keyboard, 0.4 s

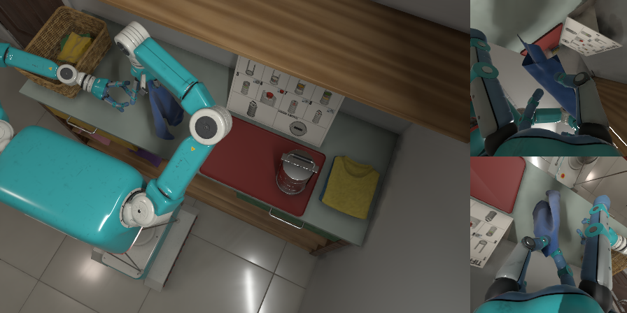R -261 946 584, 0 100 1, -75 0 66, 0, tips 0 -5 123, 83 0 119, 0 3 123, -83 0 119. L -401 1144 646, 90 35 -24, 20 15 97, 28, tips 0 21 123, 96 0 108, 0 -21 123, -96 0 109. Base. Camera 1330, 0 94 34, 100 0 0

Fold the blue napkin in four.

R> a1 s1 q10 L> d7 f2 k1
